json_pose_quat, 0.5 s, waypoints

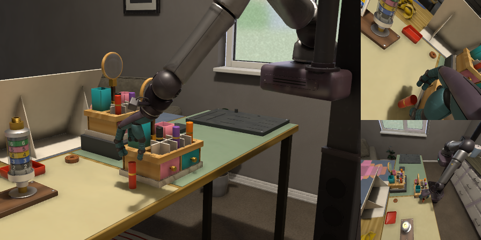R 283 547 89, 0 0 -100, 97 26 0, 46, tips 15 16 125, 24 77 125, 7 77 125, -10 40 66, -21 39 59. Base. Camera -610 1138 452, 73 -64 -24, -65 -76 1
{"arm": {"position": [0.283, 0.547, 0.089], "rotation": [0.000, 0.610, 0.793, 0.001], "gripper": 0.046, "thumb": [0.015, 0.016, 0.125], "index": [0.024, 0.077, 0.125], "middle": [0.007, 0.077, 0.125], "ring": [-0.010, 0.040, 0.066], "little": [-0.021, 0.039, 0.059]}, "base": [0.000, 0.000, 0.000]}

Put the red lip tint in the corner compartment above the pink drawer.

{"arm": {"position": [0.283, 0.547, 0.053], "rotation": [-0.002, 0.607, 0.795, -0.002], "gripper": 0.027, "thumb": [0.015, 0.026, 0.125], "index": [0.024, 0.067, 0.125], "middle": [0.007, 0.067, 0.125], "ring": [-0.010, 0.040, 0.065]}}
